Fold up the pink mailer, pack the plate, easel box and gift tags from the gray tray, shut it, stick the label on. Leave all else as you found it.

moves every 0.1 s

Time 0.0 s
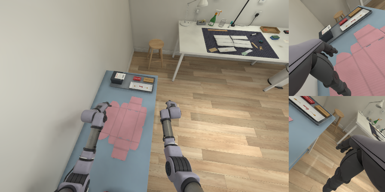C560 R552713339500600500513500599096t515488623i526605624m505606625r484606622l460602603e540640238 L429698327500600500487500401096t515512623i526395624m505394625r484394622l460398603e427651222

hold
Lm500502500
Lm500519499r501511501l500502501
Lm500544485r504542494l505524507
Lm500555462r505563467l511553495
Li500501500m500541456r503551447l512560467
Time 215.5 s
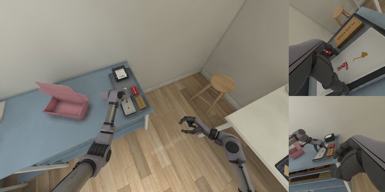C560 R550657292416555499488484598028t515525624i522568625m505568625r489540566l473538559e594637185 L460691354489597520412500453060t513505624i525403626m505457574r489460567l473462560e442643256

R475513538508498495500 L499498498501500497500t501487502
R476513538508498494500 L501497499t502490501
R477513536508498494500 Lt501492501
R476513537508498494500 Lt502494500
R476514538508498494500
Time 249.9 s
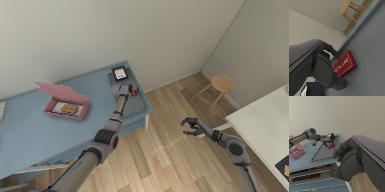C560 R553654287415553498489487599028t515526624i522568625m505568625r489540566l473538559e599633183 L471691377484590541412506454041t515492624i524415625m505456574r489460566l473462559e452632270

L500506500
hold
hold
Li500502500
Lt500496500i499506500
Lt500492500i499509500
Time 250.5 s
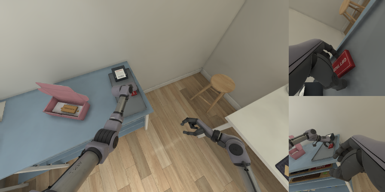C560 R553654287415553498489487599028t515526624i522568625m505568625r489540566l473538559e599633183 L471692377484590541412505454041t515492624i524417625m505456574r489460566l473462559e452631270

L500501499t501489500i499511500
Lt501490500i499512500
Lt500492500i499510500
Lt500501500i500503499
Lt501496499i500507498m500500497r500500498l500500498
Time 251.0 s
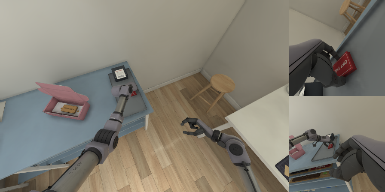C560 R553654287415553498489487599028t515526624i522568625m505568625r489540566l473538559e599633183 L471692377485590541412506454030t514486625i523424626m505456574r489460566l473462559e452631270

Lt501493499i499509498r500500497
Li499508499m500500497r500500497l500500497
Lt501489499i499510499m500500497r500500497
Lm500500497r500500497l500500498
Li499511498m500500497r500500497l500500498
Lm500500497r500500497l500500498
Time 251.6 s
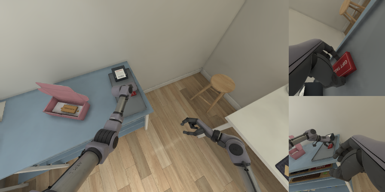C560 R553654287415553498489487599028t515526624i522568625m505568625r489540566l473538559e599633183 L471692377485590541412506454029t514485624i523425626m505456568r489460560l473462555e452631270

L500499500
L500496499t502489499m500500497r500499497l500499498
L500492500
L500490500m500500497l500499498
L500487501m500499498r500499499
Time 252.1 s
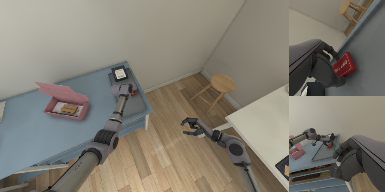C560 R553654287415553498489487599028t515526624i522568625m505568625r489540566l473538559e599633183 L471689377485590541412506454029t514485624i523426626m505456564r488459557l473461553e452632269

L500482500
L500467500m500499499r500498499l500499499
L498455498
L486460489500496500500
L472475477500492500500
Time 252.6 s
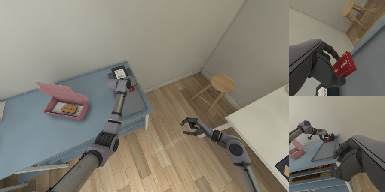C560 R553654288415553498489487599028t515526624i522568625m505568625r489540566l473538559e599633183 L469672375484590541413506452030t514485624i523426626m505455563r488457555l472460551e452635266

L463488468500490500500
L460496466500490500500
L458500466499489500500
L458500466499489500500
L459500467500490501500
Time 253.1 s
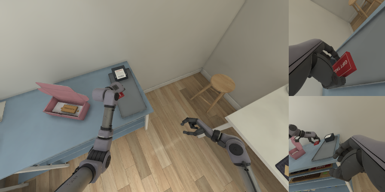C560 R553654287415553498489487599028t515526624i522568625m505568625r489540566l473538559e599633183 L447668357476590537424506436030t514485624i523426626m505455563r488457555l472460551e440646249

L458500466500489501500
L459501466500489500500
L459500466499489500500
L460500467499489500500
L459500467500489500500
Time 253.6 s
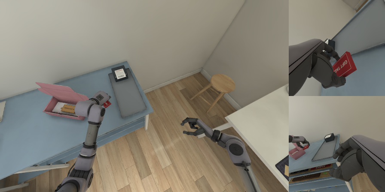C560 R553654287415553498489487599028t515526624i522568625m505568625r489540566l473538559e599633183 L426668340470590532437506423030t514485624i523426626m505455563r488457555l472460551e420651230

L457500468500489500500
L455500470500489501500
L454499477500489501500
L451499484500488500500
L448500494500487500500
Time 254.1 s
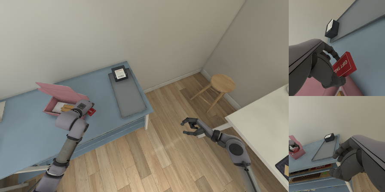C560 R553654287415553498489487599028t515526624i522568625m505568625r489540566l473538559e599633183 L401668325464590525454506411030t514485624i523426626m505455563r488457555l472460551e388640214

L447500502500487500500
L447500507500487500500
L448500510500488500500
L448500512500488500500
L447500513500488501500
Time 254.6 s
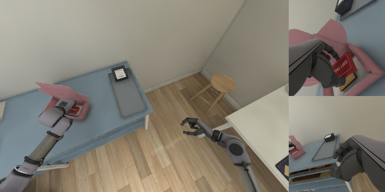C560 R553654287415553498489487599028t515526624i522568625m505568625r489540566l473538559e599633183 L369668328459590514479506402030t514485624i523426626m505455563r488457555l472460551e369623218

L448500512500488501500
L452500511500489500500
L471499507500493500500
hold
L501501499
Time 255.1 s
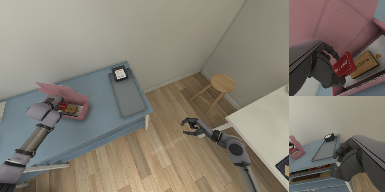C560 R553654287415553498489487599028t515526624i522568625m505568625r489540566l473538559e599633183 L350667333457590507494506400030t514485624i523426626m505455563r488457555l472460551e366619224

Lt503489499l500499500
hold
hold
hold
L501500501
